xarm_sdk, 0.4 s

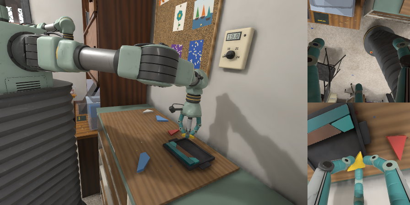R 347 -645 66, 0 0 -100, 99 13 0, 21, tips 0 -18 147, 16 9 146, -16 9 146. L 417 176 296, 0 0 -100, 0 -100 0, 142, tips 0 82 147, 71 -41 147, -71 -41 147. Base. Camera -256 -720 374, 88 37 -29, 41 -91 8
right.set_servo_cartesian([347.2, -644.8, 66.0, 180.0, 0.1, 97.6])
right.set_gripper_position(123)
right.move_thumb(0.0, -17.9, 146.7)
right.move_index(16.0, 9.1, 146.4)
right.move_middle(-16.0, 9.5, 146.3)
left.set_servo_cartesian([416.9, 175.5, 295.6, -179.9, 0.1, 0.0])
left.set_gripper_position(850)
left.move_thumb(0.0, 82.0, 146.6)
left.move_index(71.1, -41.1, 146.5)
left.move_middle(-71.1, -41.0, 146.5)
base.move(0.0, 0.0, 0.0)

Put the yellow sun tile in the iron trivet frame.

right.set_servo_cartesian([346.2, -643.3, 62.2, 180.0, 0.1, 97.6])
right.set_gripper_position(35)
right.move_thumb(0.0, -13.2, 144.6)
right.move_index(12.0, 5.9, 144.1)
right.move_middle(-12.0, 6.6, 144.4)
left.set_servo_cartesian([416.8, 175.6, 295.6, -180.0, 0.1, 0.0])
base.move(0.1, 0.1, 0.0)
